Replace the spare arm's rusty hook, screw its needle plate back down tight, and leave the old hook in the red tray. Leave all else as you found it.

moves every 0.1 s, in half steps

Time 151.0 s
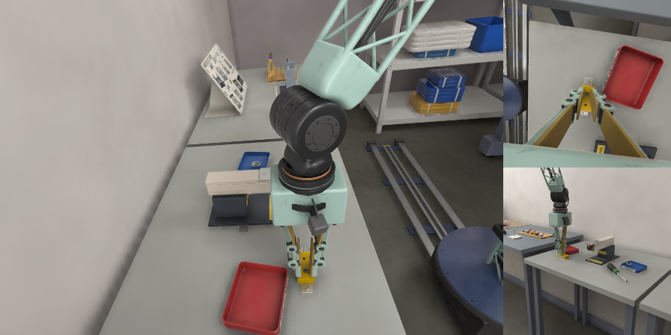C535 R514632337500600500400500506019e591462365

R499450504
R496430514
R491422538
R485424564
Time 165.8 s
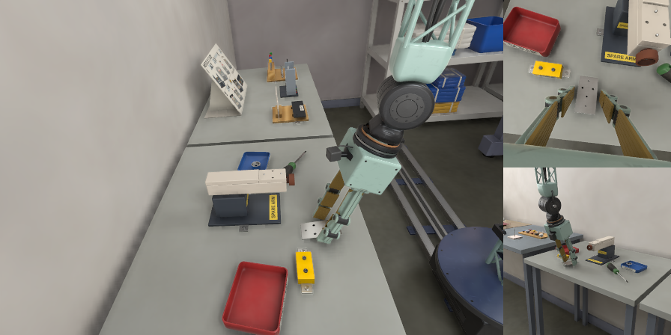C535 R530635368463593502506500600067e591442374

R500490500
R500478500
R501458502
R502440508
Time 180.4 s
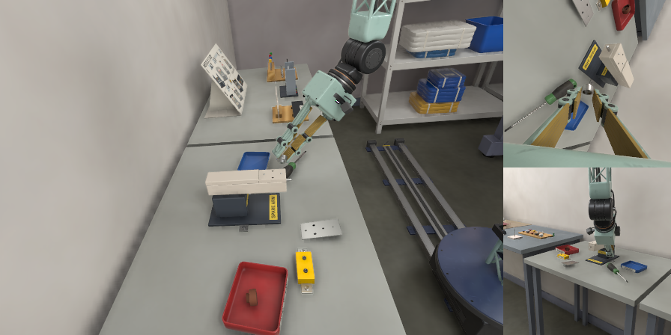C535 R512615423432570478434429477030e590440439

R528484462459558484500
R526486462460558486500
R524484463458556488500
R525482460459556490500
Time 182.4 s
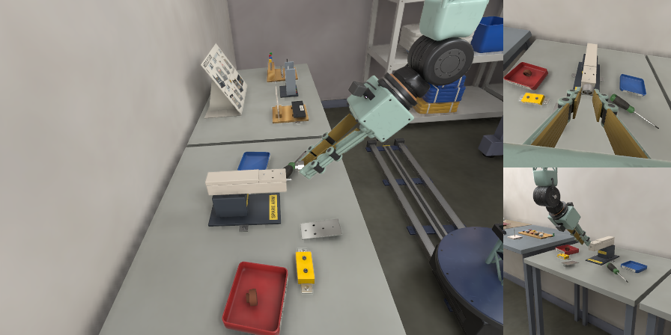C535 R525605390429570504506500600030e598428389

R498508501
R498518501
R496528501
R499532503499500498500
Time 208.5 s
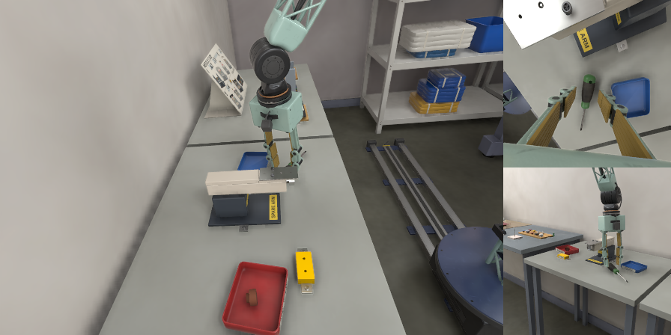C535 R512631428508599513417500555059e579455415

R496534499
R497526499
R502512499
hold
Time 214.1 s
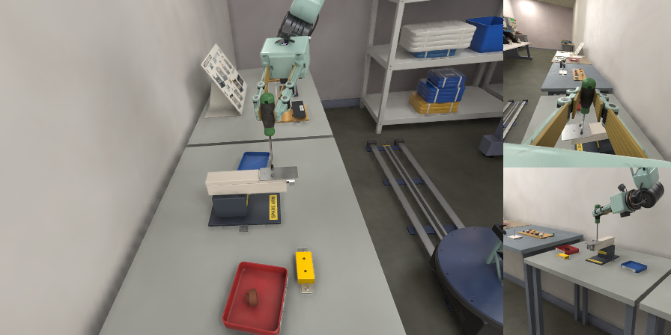C535 R502568398471531409405501531032e592443453

R499500498540500487500
R499500496541502489500
R501498496542502488500
R501500496544502488500
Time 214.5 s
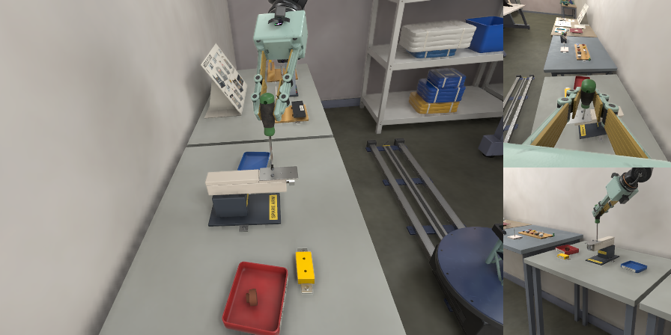C535 R502568398477563426405501530032e600428441

R499500496546502485500
R499502496546502485500
R498502494546502485500
R500502494544500486500
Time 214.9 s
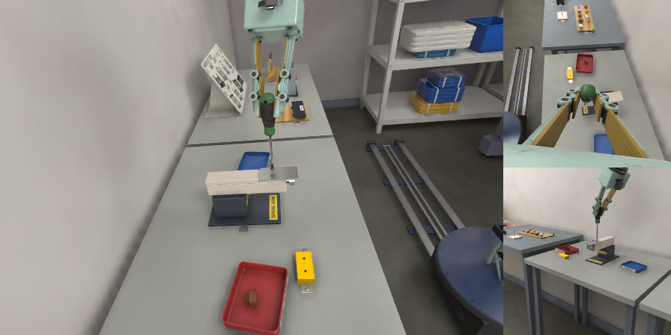C535 R502567397485587453405501531032e605419426

R499504492544500486500
R498504494544500486500
R498504494542500488500
R501504496541500489500
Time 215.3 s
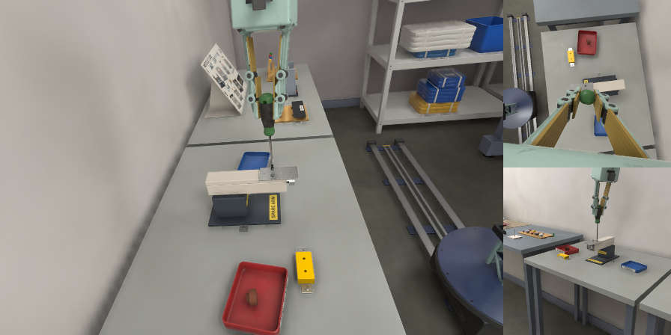C535 R501566396495598481405501531032e605419412

R501506497537500490500
R501504497532500490490
hold
R502504499506500498500
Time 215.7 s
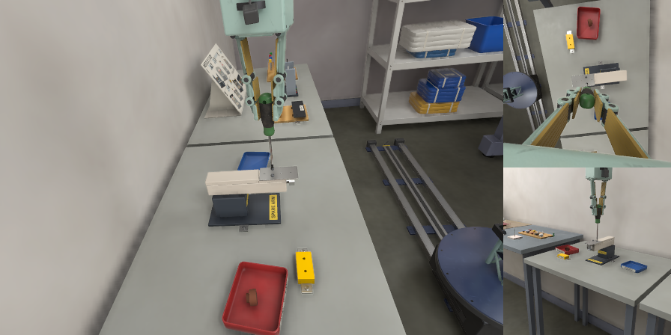C535 R501566395501600501405500531031e602422402

hold
hold
hold
hold
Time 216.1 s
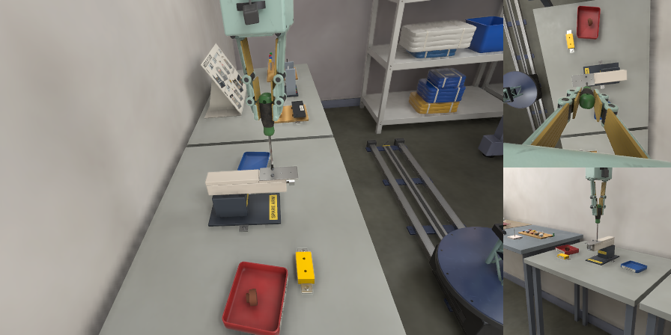C535 R501566395500600501405500531030e602422402

R502506499
R501508502500506500500
R501508502500534500500
R501508502500564500500
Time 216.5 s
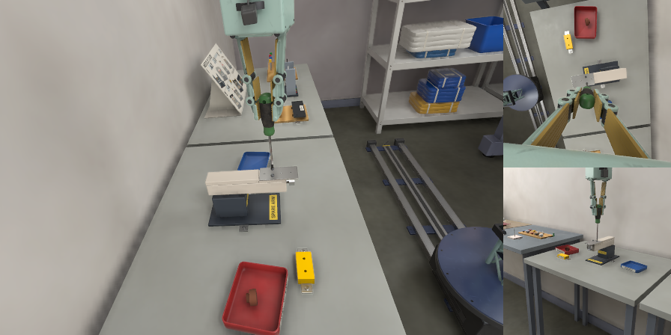C535 R501566395500600501407500536030e602422402

R502508499500580500500
R502508499501582502500
R502508499501582502500
R500508500500582500500
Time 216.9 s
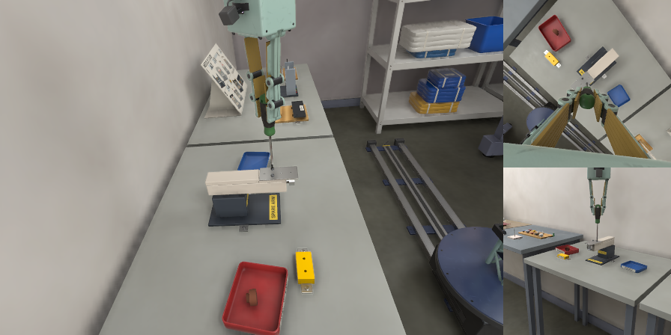C535 R501566395500600501441500581030e602422402

R501508502500582500500
R503508501501582502500
R504508501501582502500
R502508499501582502500
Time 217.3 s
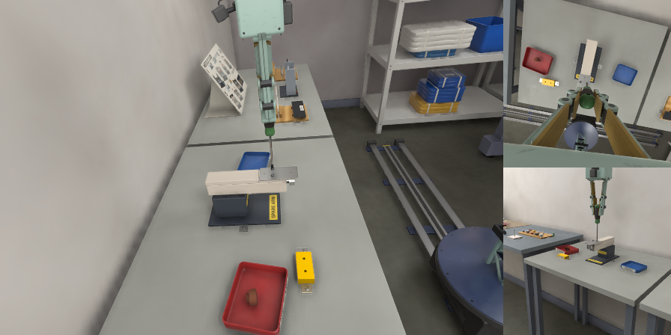C535 R501566395500600500506500600030e602422403

R500508500500582500500
R500508500500582500500
R502508499501582502500
R502508499501584502500
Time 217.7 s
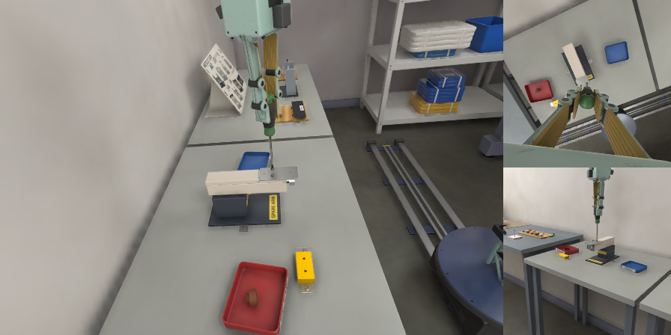C535 R501566395501600500556499583030e602422403

R502508499501584502500
R500508500500582500500
R500508500500582500500
R502508499501582502500
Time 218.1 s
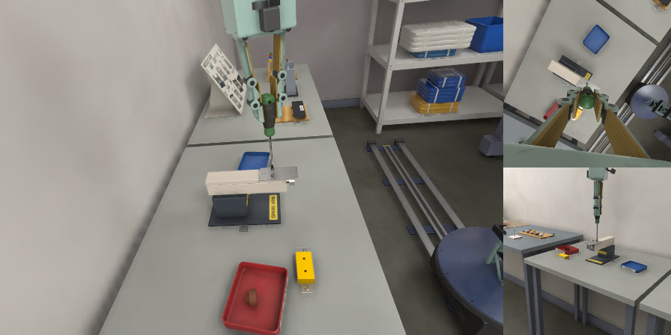C535 R501566395501600500596499528030e602422403

R502508499501582502500
R500506500501582502500
R498506501500582500500
R500506500500582500500
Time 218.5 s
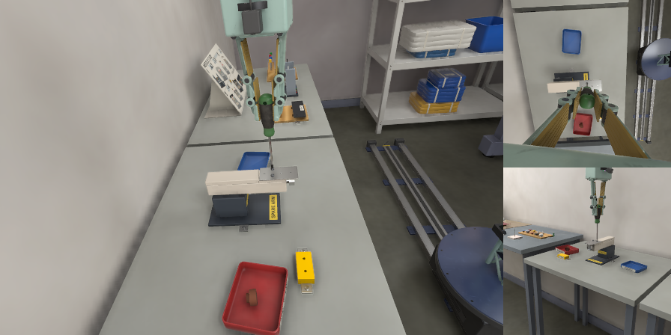C535 R501566395501600500595499468030e602422403

R502506499501582502500
R502506499501584502500
R500506500500584500500
R500506500500582500500
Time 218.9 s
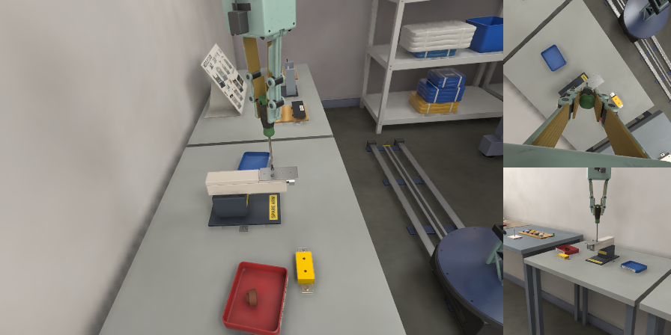C535 R501567395501600500559500419030e602422402

R500506500500576500500
R502506499501548502500
R500506500500518500500
hold
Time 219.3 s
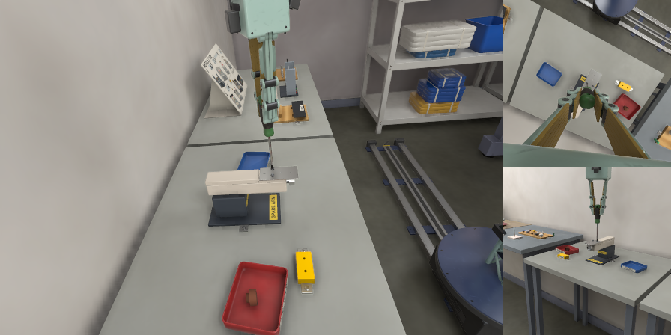C535 R501567395500600501526500404030e602422402

hold
R503500501
R504494501501496502500
R503492501500466500500
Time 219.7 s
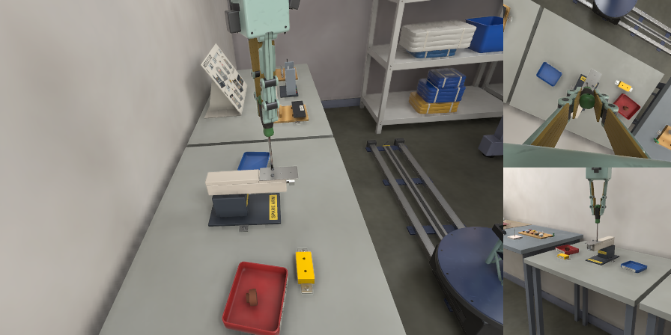C535 R501566395500600500528500404030e602422403

R502494499500436500500
R499500498499422498500
R502500499499420498500
R500498500500420500500
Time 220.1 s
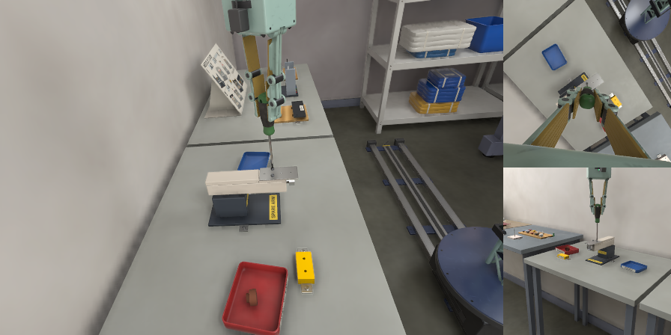C535 R501566395500600500567500426030e602422402

R500500500500418500500
R500498500500418500500
R500500500500420500500
R503500501500420500500
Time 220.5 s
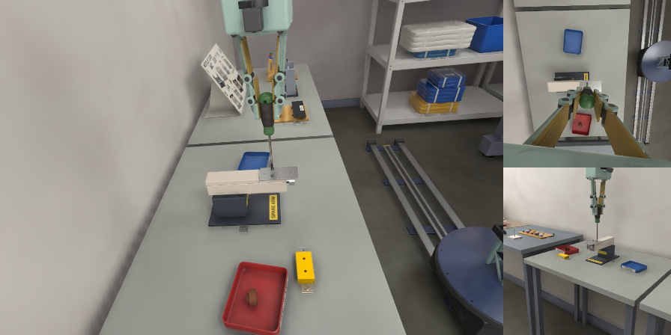C535 R501566395500600501599500485030e603422402

R501500502500420500500
R500500500499418498500
R500498500499418498500
R500500500500418500500
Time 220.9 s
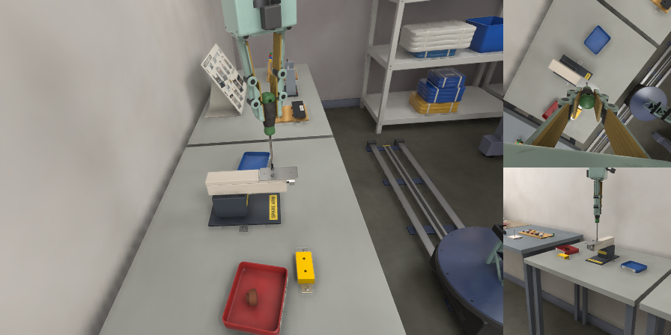C535 R501566395501600500589499545030e603422402

R501500502500420500500
R500500500500420500500
R500498500500418500500
R500498500500418500500
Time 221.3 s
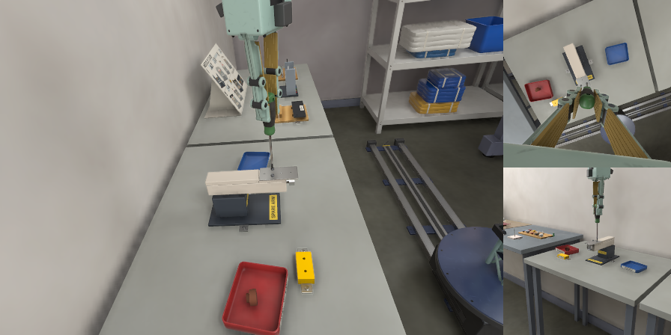C535 R501566395500600500547500588030e603422403

R500500500500420500500
R500500500500420500500
R501500502500418500500
R501498502500418500500
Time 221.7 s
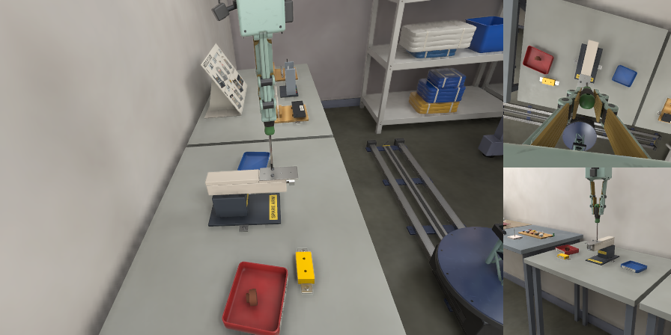C535 R501566395500600500488500599030e603421403

R500500500499420498500
R500500500499420498500
R498500501500418500500
R498498501500418500500
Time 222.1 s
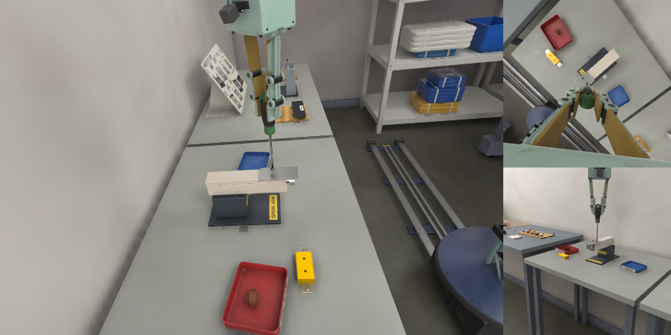C535 R501566396501600500433500575030e602422403

R499498498500418500500
R499500498500420500500
R500500500500420500500
R500500500500418500500
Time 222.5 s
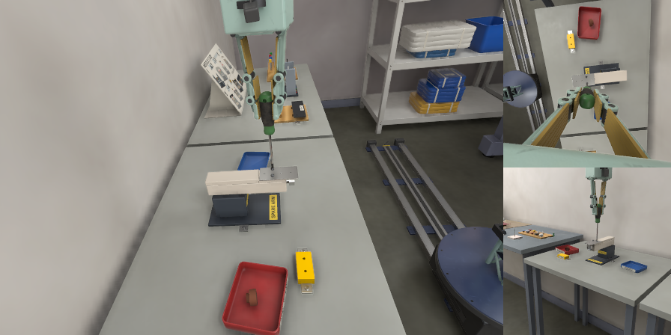C535 R501566395500600500403500523030e602422403

R500500500500418500500
R500500500500428500500
R498506501500460500500
R500512500500498500500
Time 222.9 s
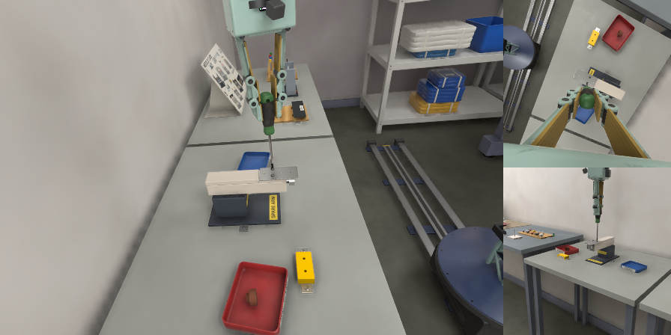C535 R501566395500600501403500475030e602422402

R500510500500540500500
R503508501500568500500
R500508500500582500500
R500508500500584500500
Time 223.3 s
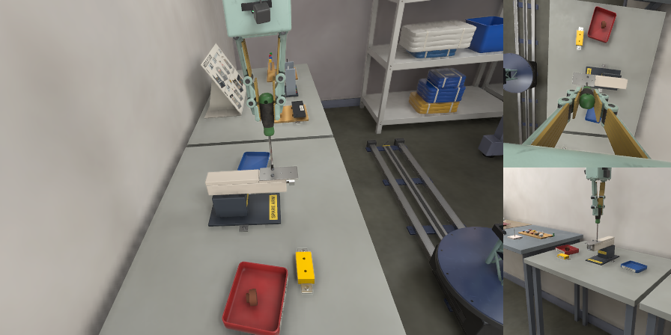C535 R501567396500600500401500516030e602422403

R502508499500584500500
R503508501500582500500
R503508501500582500500
R500508500500584500500
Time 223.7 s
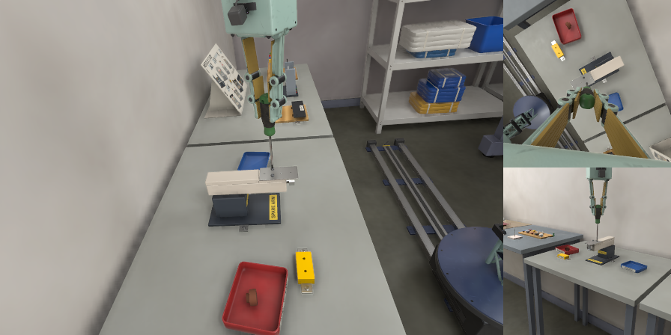C535 R501567396500600500428500570030e602422403

R500508500500584500500
R502508499500584500500
R502508499500584500500
R502508499500584500500
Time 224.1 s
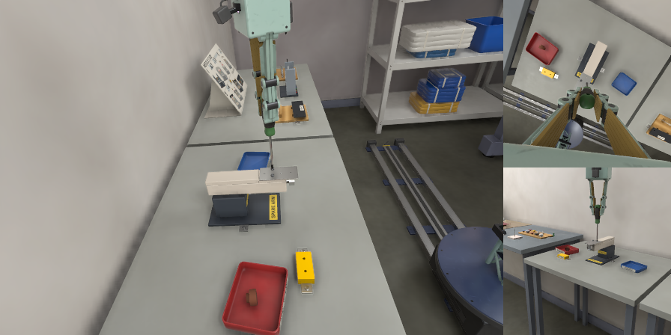C535 R501567396500600500474500597030e602422403

R500508500500582500500
R500508500500582500500
R500508500500582500500
R502508499501584502500
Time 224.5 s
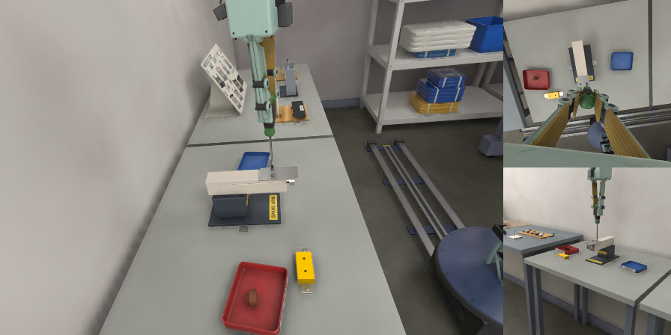C535 R501567395500600500541500591030e602422403

R502508499501584502500
R500508500500582500500
R500508500500582500500
R500508500500584500500
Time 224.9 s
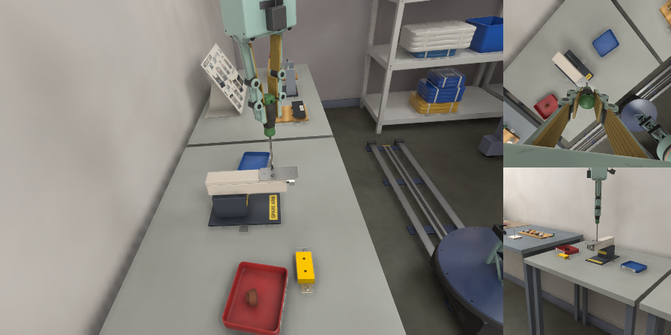C535 R501567395500600500586500551030e602422403

R502508499501584502500
R499508498500584500500
R500508500500582500500
R500508500500582500500
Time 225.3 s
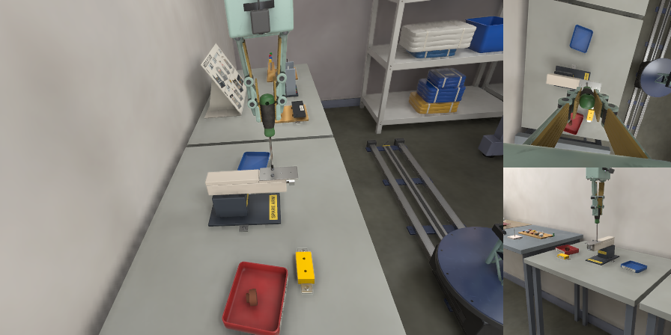C535 R501567395500600500600500492030e602422402

R500508500500584500500
R500508500500584500500
R500508500500584500500
R500508500500584500500
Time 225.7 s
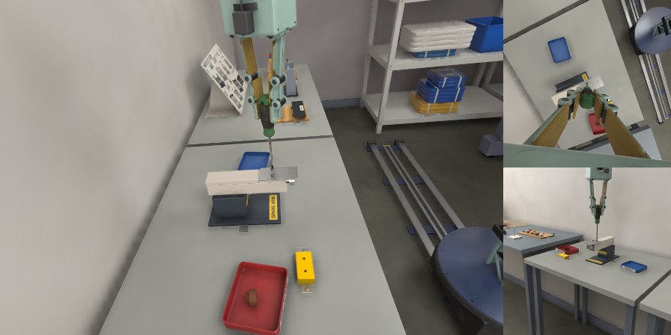C535 R501567395500600500582500442030e602422402

R500508500500582500500
R500508500500582500500
R500508500500568500500
R500508500500536500500
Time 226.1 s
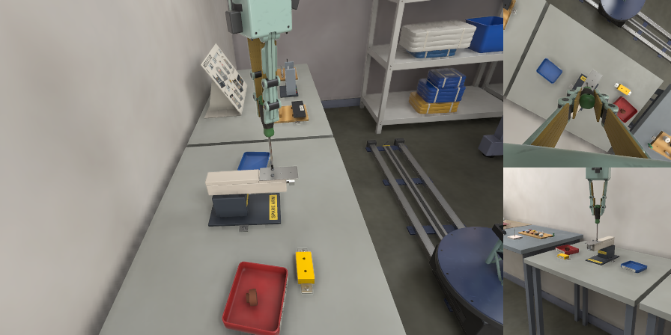C535 R501567395500600500531500405030e602422402

hold
hold
hold
R500502500
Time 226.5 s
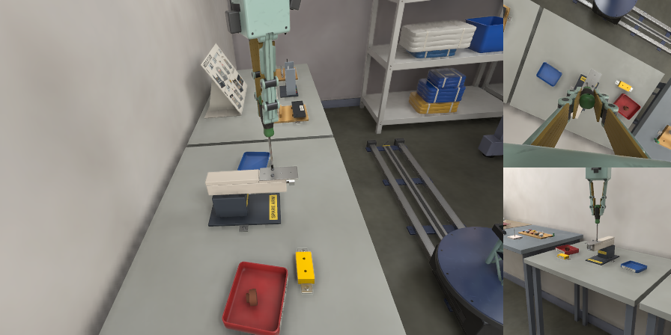C535 R501567395500600500526500404030e602422402

R500496500500496500500
R500494500500468500500
R500496500500436500500
R502498499500420500500
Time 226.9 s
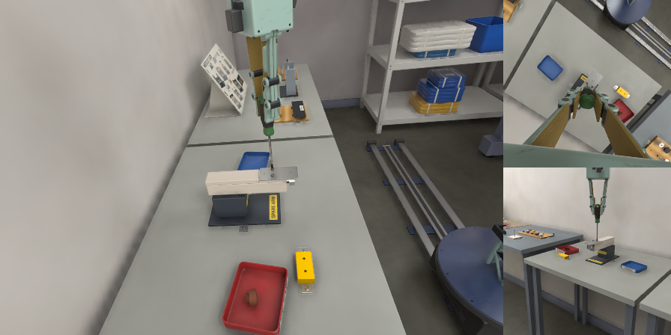C535 R501566395500600500549500413030e602422402

R503500501500420500500
R501498502500420500500
R500500500499420498500
R502500499499418498500
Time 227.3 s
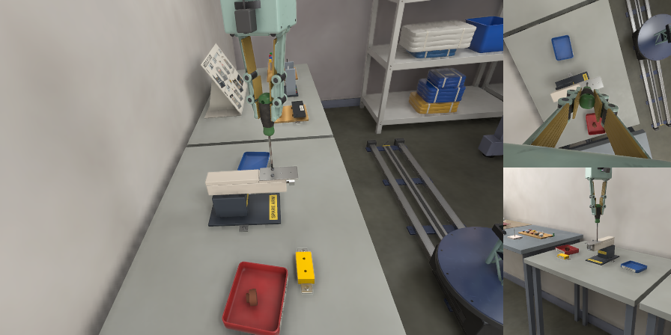C535 R501566395500600500590500456030e602422402

R500500500500418500500
R501498502500420500500
R500498500500420500500
R500500500500418500500
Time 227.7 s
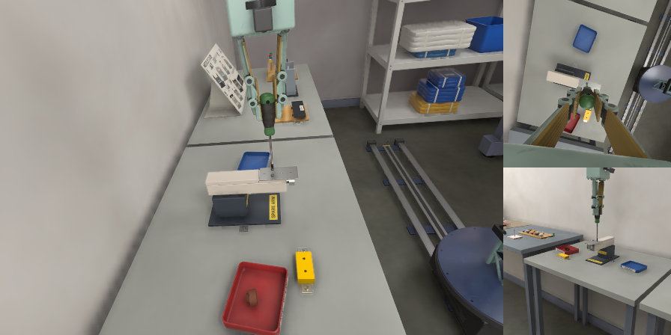C535 R501566395500600500599500516030e603422402

R501500502500418500500
R501500502500420500500
R501500502499420498500
R500498500499418498500
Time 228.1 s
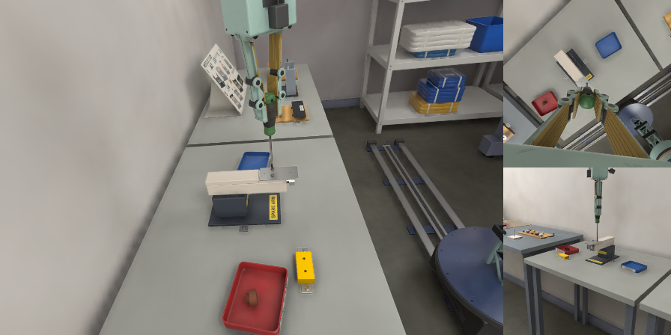C535 R501566396500600500572500570030e603422403

R500500500500418500500
R500500500500420500500
R500500500500420500500
R498500501500418500500
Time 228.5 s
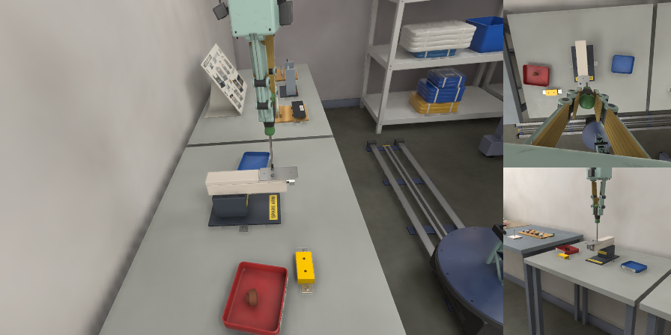C535 R501566396500600500526500597030e602422403

R500498500500418500500
R500498500500420500500
R500500500500420500500
R498500501500418500500
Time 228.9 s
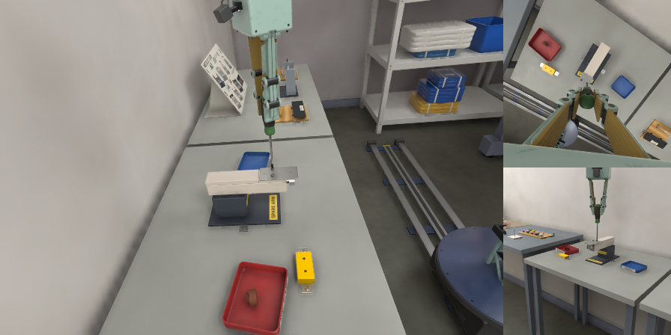C535 R501566396500600500459500591030e603422403

R498500501500418500500
R500498500500420500500
R500498500500420500500
R500500500500418500500
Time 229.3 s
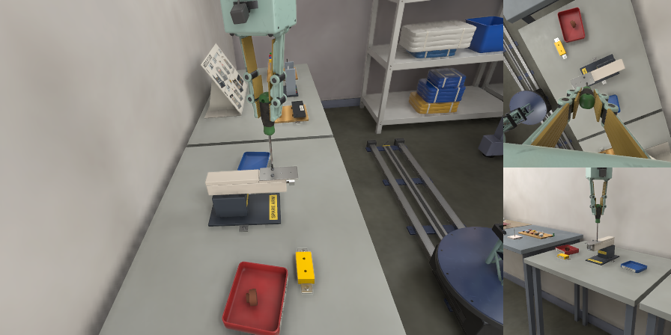C535 R501566396500600500414500551030e603422403

R500500500500418500500
R500500500500418500500
R499498498500420500500
R497502499500430500500
